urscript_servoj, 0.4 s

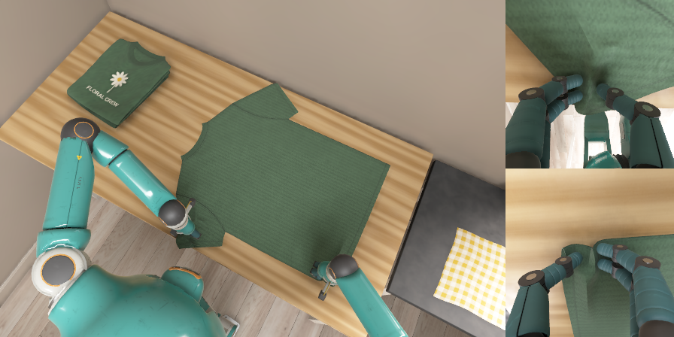R joints 73 86 -76 120 81 -68 -37, 391 -326 817, 1 0 -100, -1 100 0, 19, tips 0 -18 144, 12 17 145, -12 18 145. L joints 102 58 -105 137 -109 64 14, 297 141 816, 0 0 -100, 1 -100 0, 18, tips 0 18 144, 12 -17 145, -12 -17 145. Torso joints 453. Base. Camera 184 -170 1958, 34 19 -92, 49 -87 0
servoj([1.2714, 1.4965, -1.3342, 2.0861, 1.4214, -1.1851, -0.6533]) # right
rq_move(217) # right
set_thumb([0.000, -0.018, 0.144]) # right
set_index([0.012, 0.017, 0.145]) # right
set_middle([-0.012, 0.018, 0.145]) # right
servoj([1.7727, 1.0104, -1.8373, 2.3899, -1.8988, 1.1185, 0.2510]) # left
rq_move(220) # left
set_thumb([0.000, 0.018, 0.144]) # left
set_index([0.012, -0.017, 0.145]) # left
set_middle([-0.012, -0.017, 0.145]) # left
set_torso([0.453])
set_base([0.000, 0.000, 0.0000])

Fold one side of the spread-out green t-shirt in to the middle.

servoj([1.2716, 1.4886, -1.3345, 2.0859, 1.4172, -1.1876, -0.6458]) # right
rq_move(202) # right
set_thumb([0.000, -0.020, 0.145]) # right
set_index([0.012, 0.020, 0.147]) # right
set_middle([-0.012, 0.020, 0.146]) # right
servoj([1.7715, 1.0098, -1.8378, 2.3876, -1.8995, 1.1177, 0.2497]) # left
rq_move(201) # left
set_thumb([0.000, 0.020, 0.145]) # left
set_index([0.012, -0.020, 0.146]) # left
set_middle([-0.012, -0.020, 0.146]) # left
